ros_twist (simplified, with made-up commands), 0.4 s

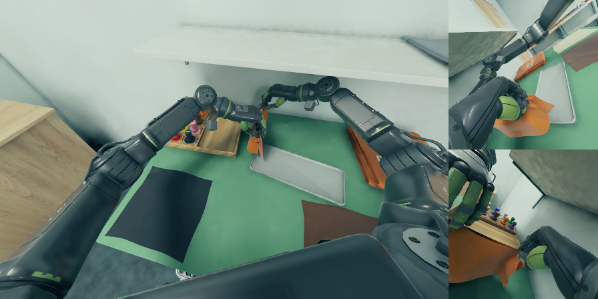R 599 -303 122, 31 34 -89, 61 64 46, 0, tips 19 47 122, 20 60 127, 3 50 124, -13 48 122, -28 50 109. L 453 -213 119, -10 -41 -91, 20 88 -42, 0, tips 20 -50 121, 23 -63 125, 7 -52 126, -13 -52 122, -28 -53 109. Base. Head -12 50. Camera 102 -19 499, 62 -13 -77, -21 -98 0

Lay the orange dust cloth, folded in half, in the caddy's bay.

right_twist: {linear: {x: -0.001, y: -0.001, z: 0.001}, angular: {x: 0.00, y: 0.00, z: 0.00}}
right_gripper: {position: 0.000}
right_thumb: {thumb_x: 0.000, thumb_y: 0.000, thumb_z: 0.000}
right_index: {index_x: 0.000, index_y: 0.000, index_z: 0.000}
right_middle: {middle_x: 0.000, middle_y: 0.000, middle_z: 0.000}
right_ring: {ring_x: 0.000, ring_y: 0.000, ring_z: 0.000}
right_little: {little_x: 0.000, little_y: 0.000, little_z: 0.000}
left_twist: {linear: {x: 0.000, y: -0.003, z: 0.000}, angular: {x: 0.00, y: -0.01, z: 0.00}}
left_gripper: {position: 0.000}
left_thumb: {thumb_x: 0.000, thumb_y: 0.000, thumb_z: 0.000}
left_index: {index_x: 0.000, index_y: 0.000, index_z: 0.000}
left_middle: {middle_x: 0.000, middle_y: 0.000, middle_z: 0.000}
left_ring: {ring_x: 0.000, ring_y: 0.000, ring_z: 0.000}
left_little: {little_x: 0.000, little_y: 0.000, little_z: 0.000}
cmd_vel: {linear: {x: 0.080, y: 0.006}, angular: {z: 0.033}}
head: {pan: 0.00, tilt: 0.00}
